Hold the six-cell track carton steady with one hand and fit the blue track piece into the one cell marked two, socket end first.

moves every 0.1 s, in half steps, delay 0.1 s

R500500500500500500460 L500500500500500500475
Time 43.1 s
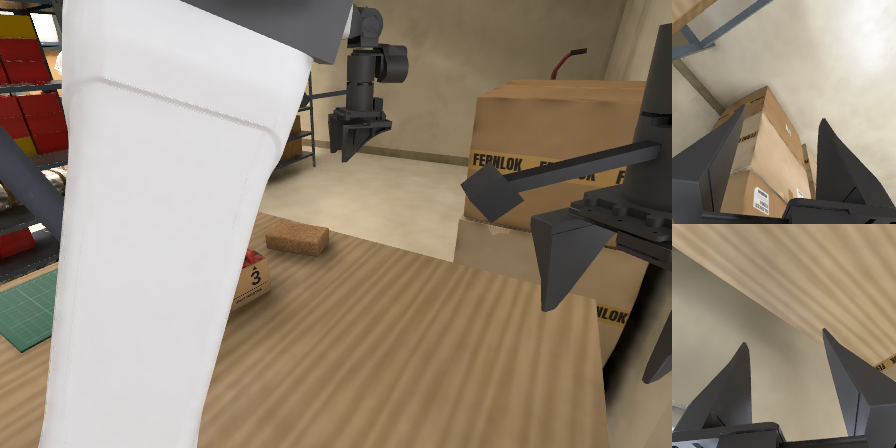C526 R547550299499600501469499595075 L501553440501600500468500595075

R489500506500494500460 L497500493500498502500
R470498519502482498460 L493500481497496504500
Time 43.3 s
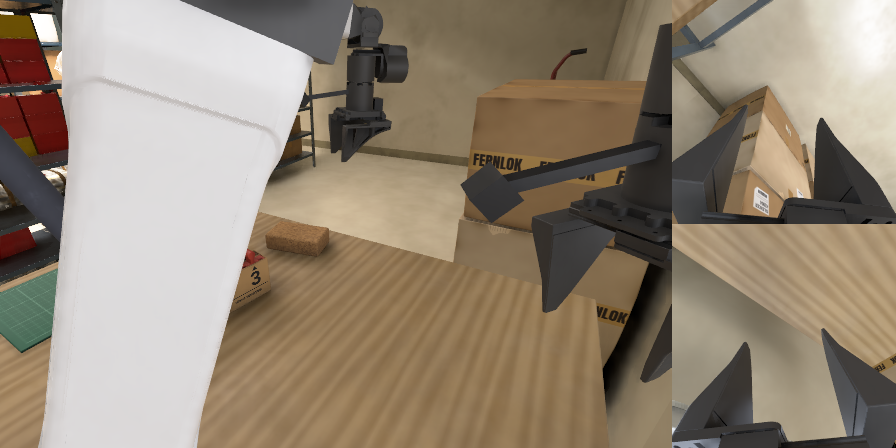C526 R546550300499600501467499594039 L501553439500600500468500595050

R443496535505466497475 L486500465495494507500
R420494551509450495500 L480498448492492509500
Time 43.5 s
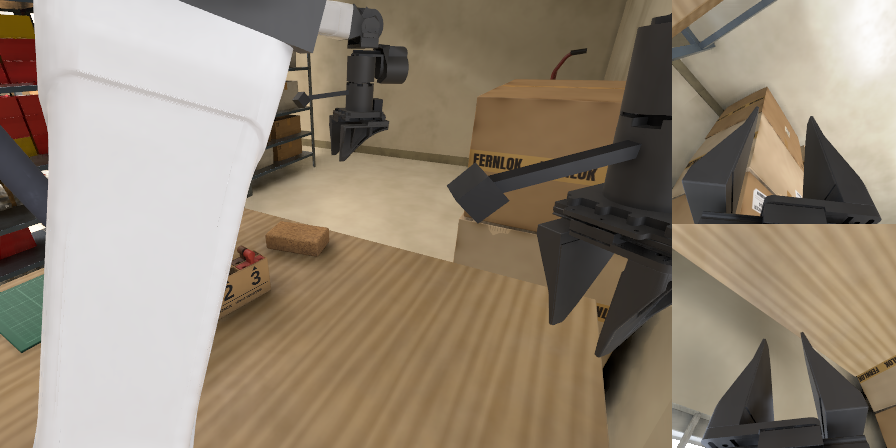C526 R542550302500600502459498591025 L500553437499600499467501594050

R404494563511442496500 L476496437490490510500
R395496567511438496500 L475496431490488512500
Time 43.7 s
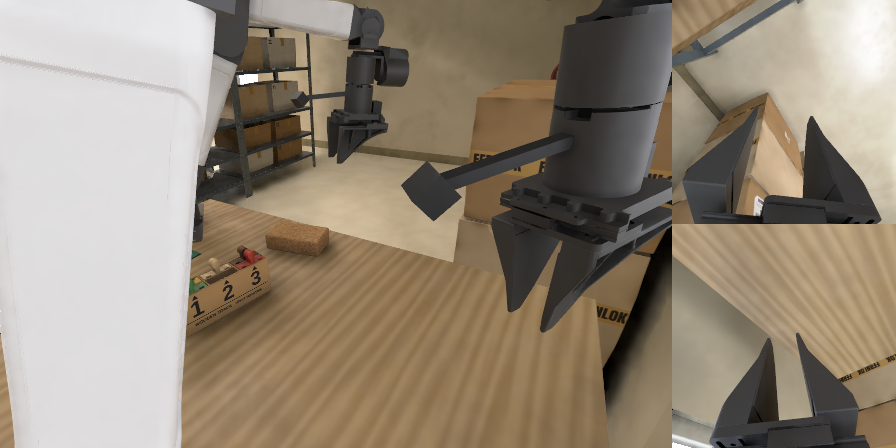C526 R531549309501600506439496579025 L498553430495600495463503593050

R395496567509436495500 L475496431490488512500
R393496567509436495500 L475496431490488512500
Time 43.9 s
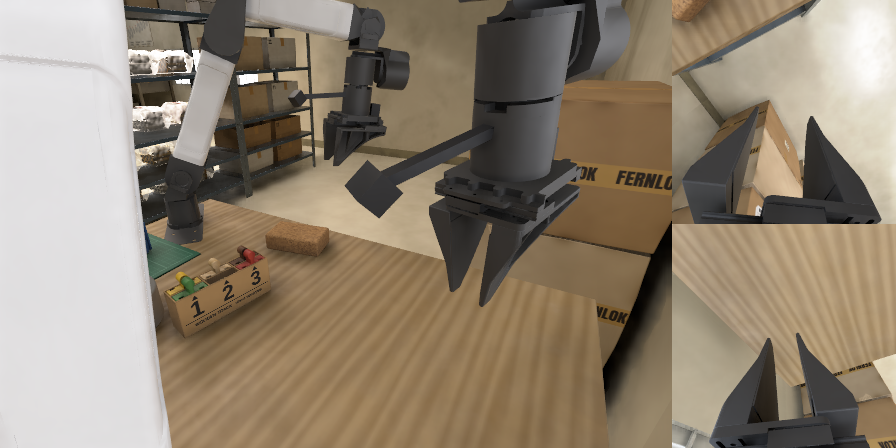C526 R524549314501600508428495569025 L496553425492599492460504592050

R393494567511436496500 L475496431490488512500
R396494565511438496500 L475496433490488512500
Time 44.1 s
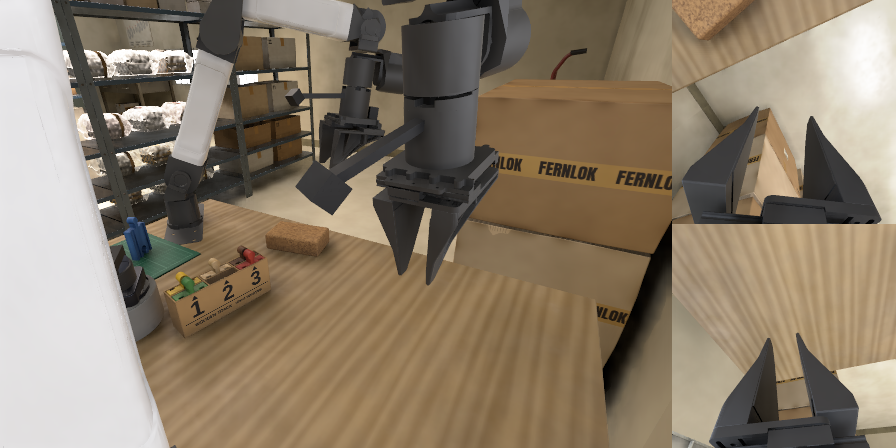C526 R511548322500599513413494548025 L494553417488598488456506590050

R394494565511436496500 L475496433490488512500
R395496567511436496500 L477496433490488512500
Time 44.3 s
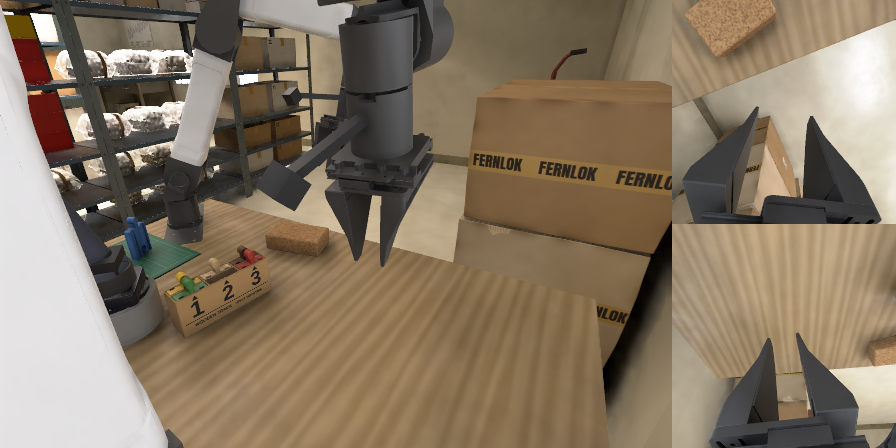C526 R504548326499599515406493534025 L492552413485598485453506588050

R395498567511438496500 L477496431490486512500
R395498567511438496500 L475496431490486512500
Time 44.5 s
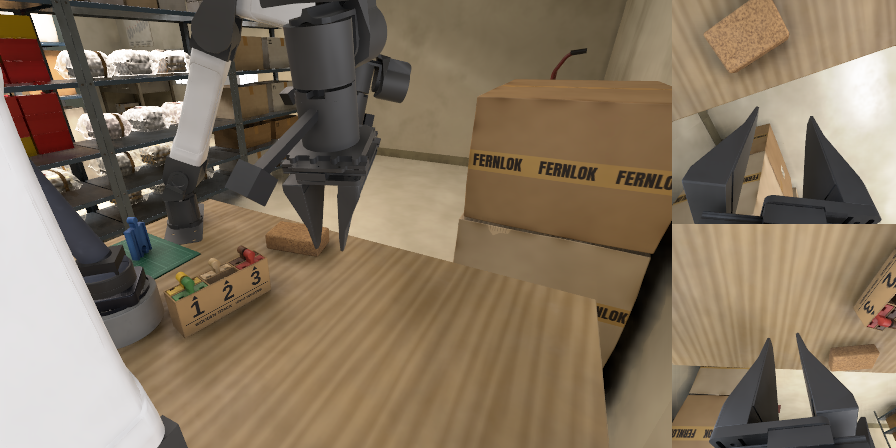C526 R494548332496598518401494514025 L490552407482597481450507586050

R393498567513436498500 L473496431490488512500
R393498569513434498500 L473496431490488512500
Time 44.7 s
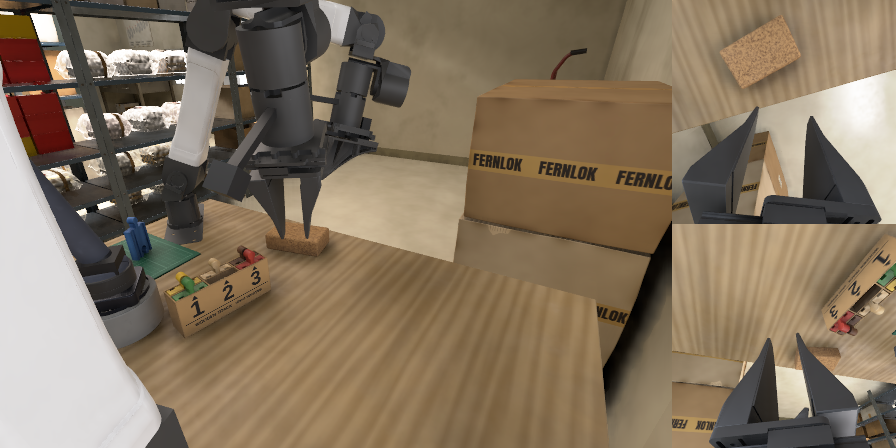C526 R484548338493598521400494494025 L488552400479595477446508584050

R393500569513436498500 L473496433489488514500
R393502571513436498500 L475496431489488514500
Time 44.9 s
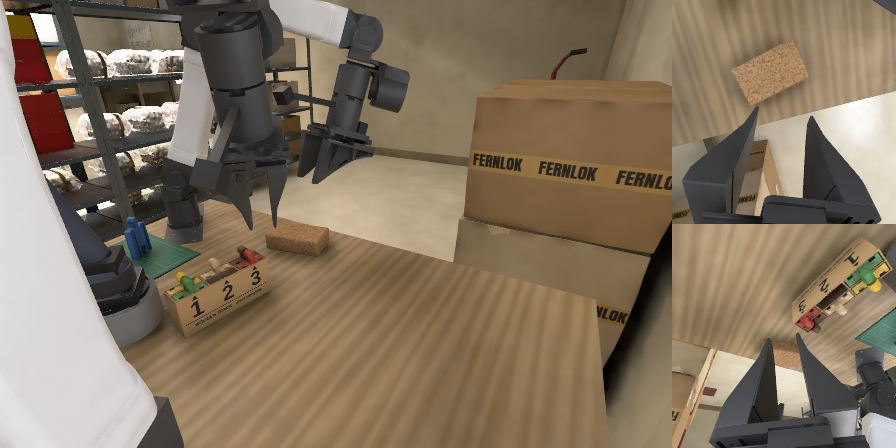C526 R475548345489597523404496474025 L486552394476593474443508582050

R393504569514436498500 L475496431489488514500
R393506569514436498500 L475496431491488515500
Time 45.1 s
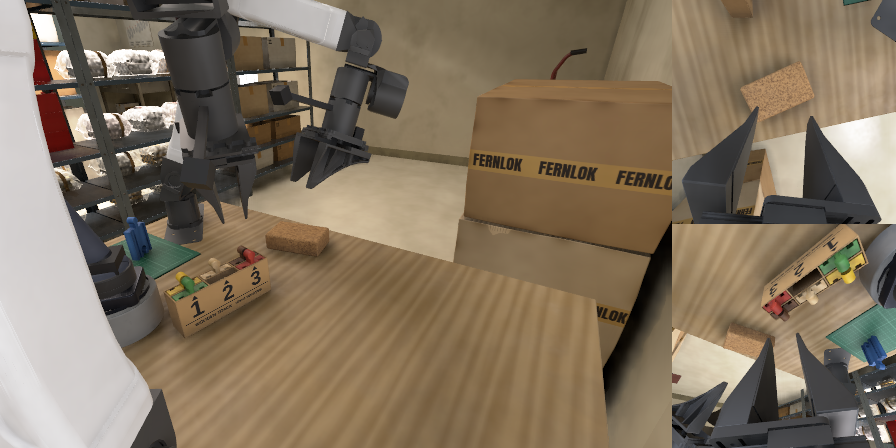C526 R465548351485596524411498455025 L483552388473591470439508579050

R391508569514434500500 L475496431490488512500
R393510569514436500500 L477496431490488512500
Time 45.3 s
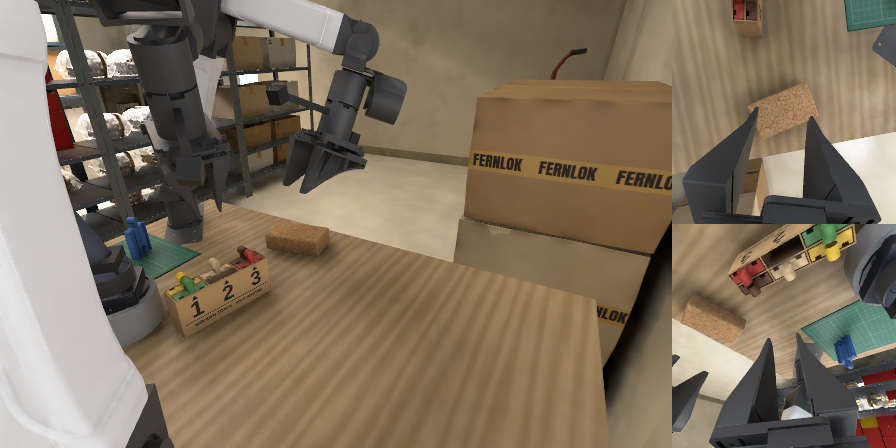C526 R455548357480595525422500437025 L481551381470589466436508577050

R393512567514436500500 L479498432490488512500
R393514569514434500500 L479500432490488512500
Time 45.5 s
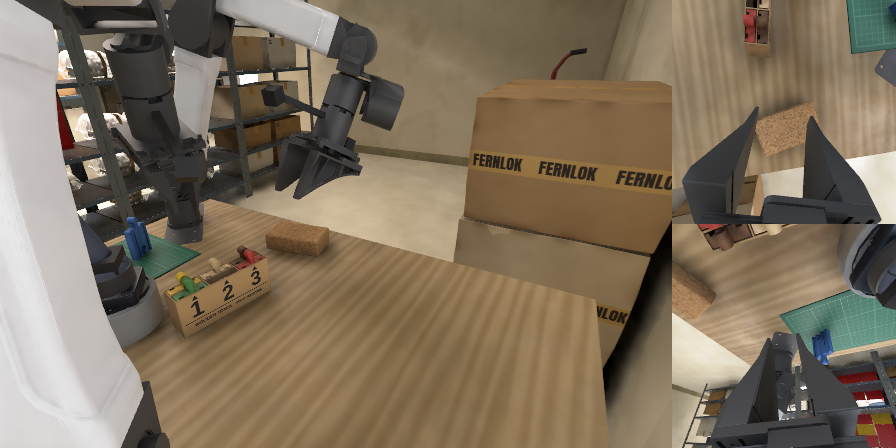C526 R445549363475594525436503423025 L479551375467587462433507574050

R391514567514434502500 L479506434490488512500
R393514567516436503500 L478516437490488512500
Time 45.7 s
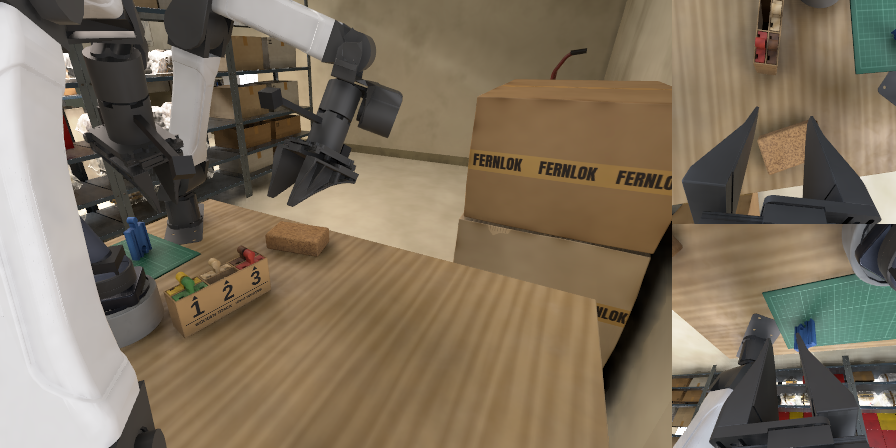C526 R435551369470593523453507412025 L477552369465584458430507571050

R400512562513440504500 L482528448490488512500
R414512554511448504500 L490536466490490510500
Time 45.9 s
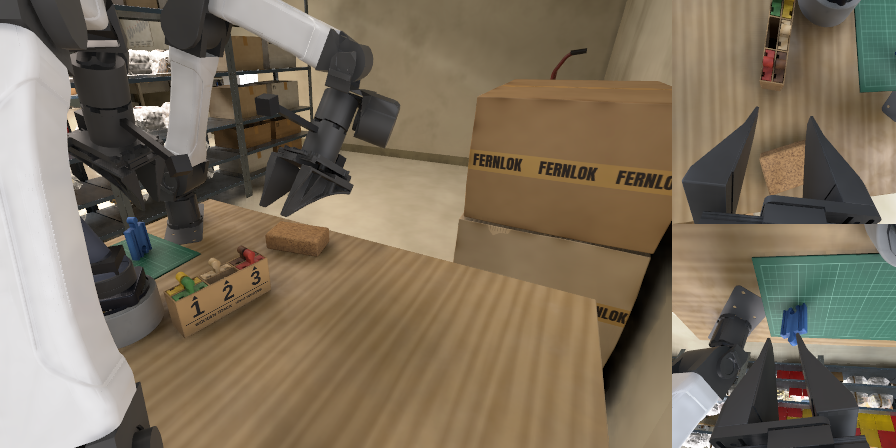C526 R424552377463591521475512404025 L475555363463581453427506568050

R430510539510458504500 L495534481492492509500
R449508528508468501500 L497530491495494507500
